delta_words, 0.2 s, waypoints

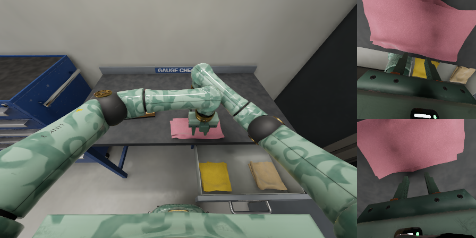R 89 464 419, 0 100 0, -100 0 0, 40. L 95 466 287, 0 100 1, 100 0 0, 44. Base. Head 0 52. Camera 1343, 0 79 62, 100 0 0

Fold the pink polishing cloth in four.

R down 12 near 1 L down 12 tipaway 2 B500500500
